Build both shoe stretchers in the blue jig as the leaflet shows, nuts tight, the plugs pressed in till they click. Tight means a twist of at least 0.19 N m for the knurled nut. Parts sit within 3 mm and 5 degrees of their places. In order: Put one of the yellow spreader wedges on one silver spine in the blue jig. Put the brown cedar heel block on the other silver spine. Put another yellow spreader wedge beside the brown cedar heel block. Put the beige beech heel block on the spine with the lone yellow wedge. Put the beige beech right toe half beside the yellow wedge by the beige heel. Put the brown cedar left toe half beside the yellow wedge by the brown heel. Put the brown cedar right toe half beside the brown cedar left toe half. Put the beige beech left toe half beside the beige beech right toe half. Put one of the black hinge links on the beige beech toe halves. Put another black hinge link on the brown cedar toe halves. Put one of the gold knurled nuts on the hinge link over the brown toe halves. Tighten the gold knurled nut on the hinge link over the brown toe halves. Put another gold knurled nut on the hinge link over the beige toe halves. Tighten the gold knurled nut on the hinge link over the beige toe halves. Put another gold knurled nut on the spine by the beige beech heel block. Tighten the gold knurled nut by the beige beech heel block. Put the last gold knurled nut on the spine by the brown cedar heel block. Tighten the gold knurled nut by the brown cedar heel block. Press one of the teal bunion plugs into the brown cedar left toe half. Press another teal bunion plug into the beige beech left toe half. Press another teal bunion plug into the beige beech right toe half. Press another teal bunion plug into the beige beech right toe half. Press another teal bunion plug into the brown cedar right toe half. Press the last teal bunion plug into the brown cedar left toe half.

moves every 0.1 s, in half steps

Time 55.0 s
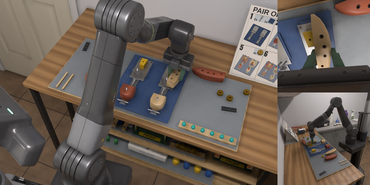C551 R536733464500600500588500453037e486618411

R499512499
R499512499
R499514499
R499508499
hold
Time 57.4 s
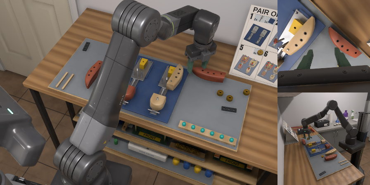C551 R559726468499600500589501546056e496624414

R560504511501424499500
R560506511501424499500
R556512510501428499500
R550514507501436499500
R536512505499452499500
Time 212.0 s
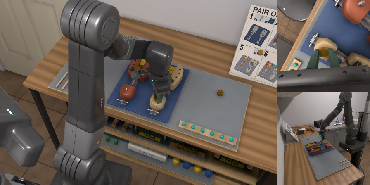C551 R516730434500600500481500598024e472604389

R499498499500608500500
R499498499500610500500
R499498499500610500500
R499498499500608500500
R499498499500608500500
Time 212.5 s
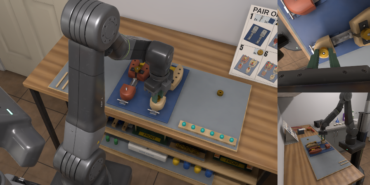C551 R516730434500600499575500566024e472604389

R499498499500610500500
R499498499500610500500
R500498500500608500500
R500498500500608500500
R499498499500610500500
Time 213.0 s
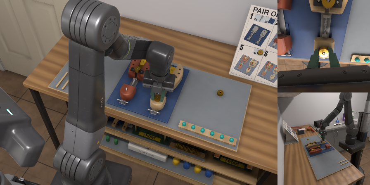C551 R516730434500600500595500467024e472604389

R499498499500610500500
R499498499500610500500
R499498499500608500500
R499498499500608500500
R499498499500610500500
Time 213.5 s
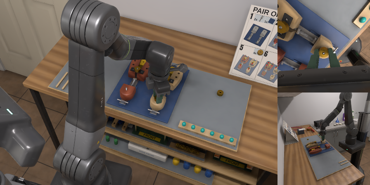C551 R516730434500600500519500402024e472604389

R499498499500610500500
R499498499500608500500
R499498499500608500500
R499498499500610500500
R499498499500610500500
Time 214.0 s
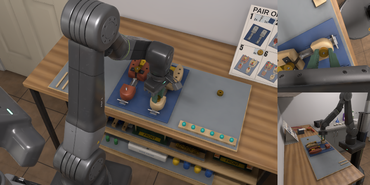C551 R516730434500600500424500435024e472604389

R499498499500608500500
R499498499500608500500
R499498499500610500500
R499498499500602500510
R499498499500562500507
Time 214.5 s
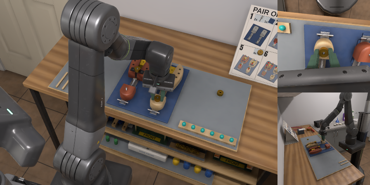C551 R516731434500600500403500526024e472604389

hold
R499498499500504500500
hold
hold
R499498499500490500500
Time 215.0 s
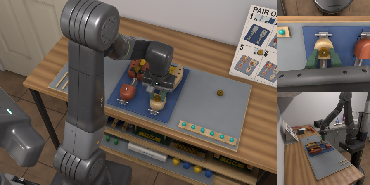C551 R516730434500600500404500529031e472604389

R499498499500452500500
R499500499500412500500
R499500499500396500500
R499500499500392500500
R499498499500390500500
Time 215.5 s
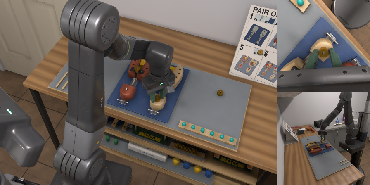C551 R516730434500600500416500446031e472604389

R499498499500390500500
R499498499500392500500
R499500499500392500500
R500500500500392500500
R501500499500392500500
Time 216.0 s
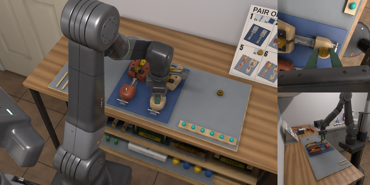C551 R516730434500600500504500400031e472604389

R500498497500390500500
R499498499500390500500
R499500499500392500500
R499500499499392499500
R499500499499390499500
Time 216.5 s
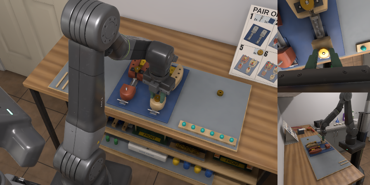C551 R516730434500600500589500454031e472604389

R499498499500398500500
R499498499500438500500
R500498500500480500500
hold
R499500499500500500469
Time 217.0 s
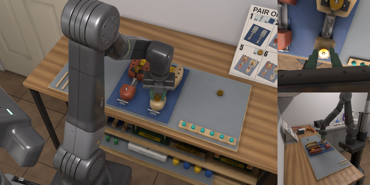C551 R516730434500600500600500491031e472604389

hold
hold
hold
R499500499500508500500
R499500499500546500500
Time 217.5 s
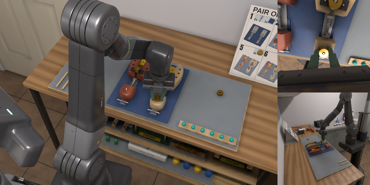C551 R516730434500600500599500484023e472604389

R499500499500588500500
R499498499500606500500
R499498499500608500500
R499498499500610500500
R499498499500610500500
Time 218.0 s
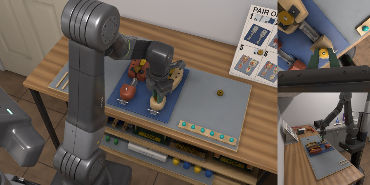C551 R516730434500600500538500408023e472604389

R499498499500608500500
R499498499500608500500
R499498499500610500500
R499498499500610500500
R499498499500610500500
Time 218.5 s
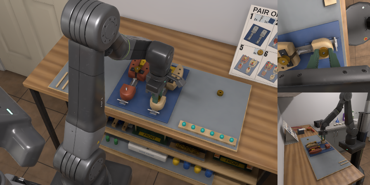C551 R516730434500600500440500420024e472604389

R500500497500604500500
R500500497500564500500
hold
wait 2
R499500499500504500510
hold
